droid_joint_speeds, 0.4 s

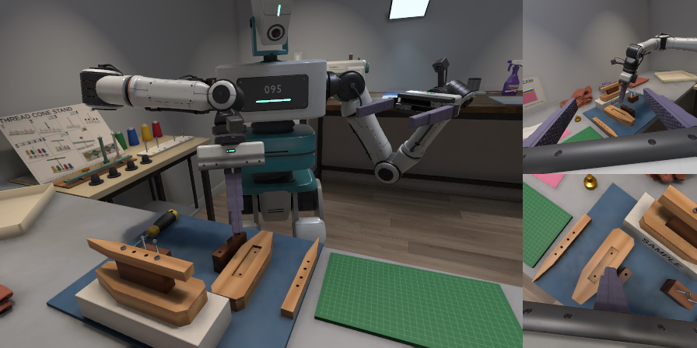R joints 102 32 -98 110 -100 79 74, 494 -99 110, 34 2 -94, 8 -100 1, 0. L joints 8 26 43 129 -68 91 -28, 367 234 289, 46 -89 -7, -89 -46 2, 128. Torso joints 299. Camera 982 -40 422, -92 -1 -38, 1 100 -6

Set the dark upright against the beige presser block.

[-0.08, 0.42, 0.08, 0.15, 0.20, -0.33, -1.40, 0.69, 0.00, 0.00, 0.00, 0.00, 0.00, 0.00, 0.00, 0.00, -0.002]
